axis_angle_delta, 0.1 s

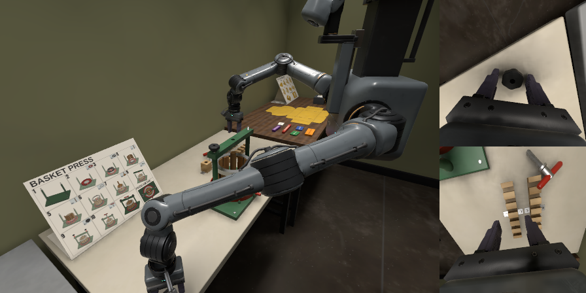R 541 -310 172, 0 0 -100, 94 -35 -1, 51. L 561 565 18, 0 0 -100, 86 51 0, 58. Base. Camera 320 890 664, 23 -87 -44, -97 -24 -2

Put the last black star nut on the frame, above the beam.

right position: 0.0 0.0 0.0; rotation: -0.80 0.60 -0.11 0.1
left position: 0.0 0.0 0.0; rotation: 1.00 0.09 -0.01 0.4; gripper: 1.8
